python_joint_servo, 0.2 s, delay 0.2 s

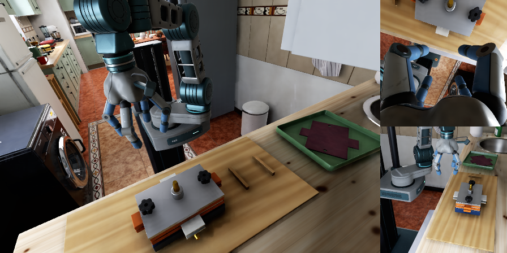R joints -48 100 6 79 1 94 65, 386 -150 222, 0 0 -100, -46 -89 0, 90, tips 0 -54 158, 54 0 157, 0 54 157, -54 0 157. Torso joints 583. Base. Camera 798 -184 484, -76 31 -58, 45 89 -11
arm.servo_j([-0.837, 1.738, 0.112, 1.386, 0.018, 1.643, 1.131])
arm.gripper.move(0.090)
arm.move_thumb(0.000, -0.054, 0.158)
arm.move_index(0.054, 0.000, 0.157)
arm.move_middle(0.000, 0.054, 0.157)
arm.move_ring(-0.054, 0.000, 0.157)
torso.move(0.583)
base.move(0.000, 0.000, 0.000)

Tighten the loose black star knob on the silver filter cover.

finish()
